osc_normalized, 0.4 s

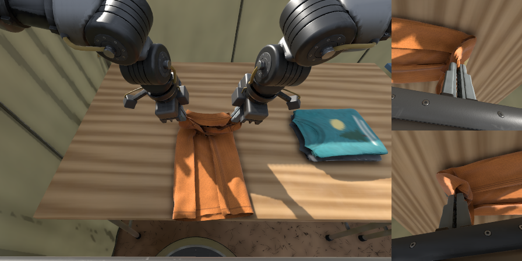R 480 -114 900, 26 21 -94, -97 3 -26, 3. L 484 41 901, 25 -25 -94, 97 2 25, 4. Base. Head 0 52. Camera 125 0 1292, 62 0 -79, 0 -100 0

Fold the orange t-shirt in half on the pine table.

[0.002, 0.000, -0.001, 0.000, 0.000, 0.000, 1.00, 0.000, 0.000, 0.000, 0.000, 0.000, 0.000, 1.00, -0.116, 0.000, 0.000, 0.000, 0.000]
